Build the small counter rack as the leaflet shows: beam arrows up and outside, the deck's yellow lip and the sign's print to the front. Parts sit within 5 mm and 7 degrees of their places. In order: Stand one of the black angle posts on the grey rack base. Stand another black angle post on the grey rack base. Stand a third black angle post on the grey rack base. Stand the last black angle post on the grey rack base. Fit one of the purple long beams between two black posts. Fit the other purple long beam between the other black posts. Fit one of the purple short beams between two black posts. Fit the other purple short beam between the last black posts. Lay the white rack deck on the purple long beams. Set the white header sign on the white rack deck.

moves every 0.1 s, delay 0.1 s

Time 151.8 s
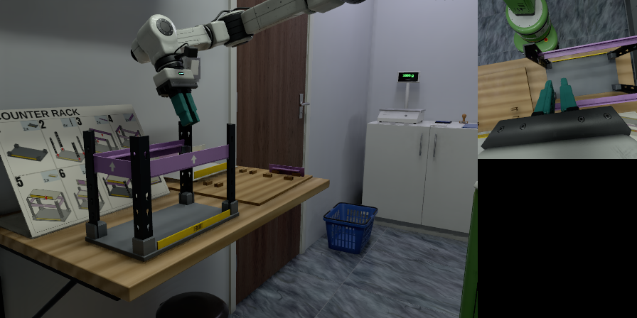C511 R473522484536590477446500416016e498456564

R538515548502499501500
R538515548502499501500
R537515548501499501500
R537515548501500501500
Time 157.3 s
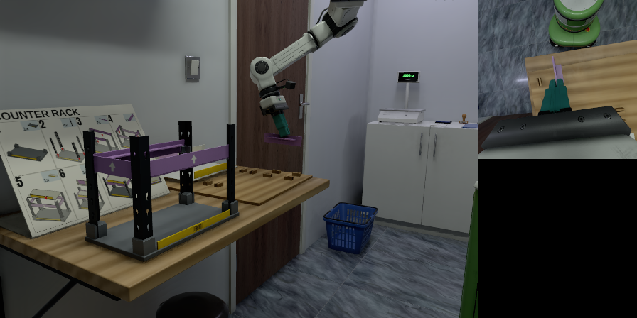C511 R537538566535591479447501415002e585442599

R477470450500500501500
R476470450500501501500
R474469452500501501500
R472468454
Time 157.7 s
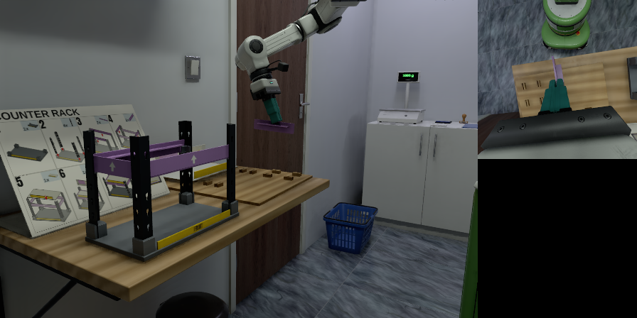C511 R528525545533592480447500415002e571439601

R470468455
R468467457
R467467458500501501500
R465468459
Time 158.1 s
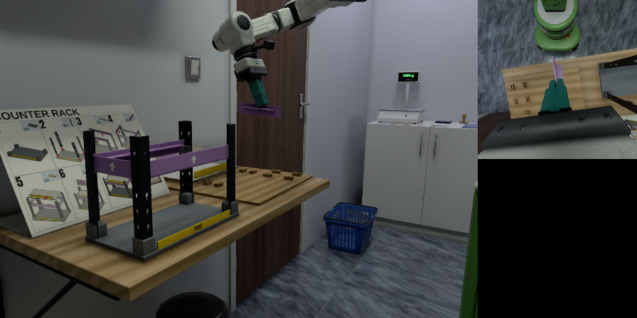C511 R513509523532592480447500415002e542436597

R464470460499501500500
R463472459499501499500
R462475458499501498500
R463482457498500498500
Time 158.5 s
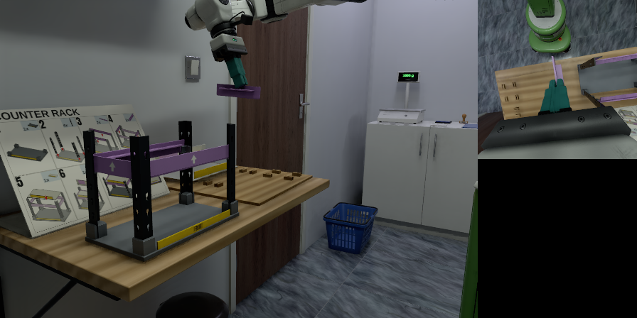C511 R497497506533592479445501416002e518432586

R465491458498500498500
R471508464498501498500
R477524471
R484542479499501499500
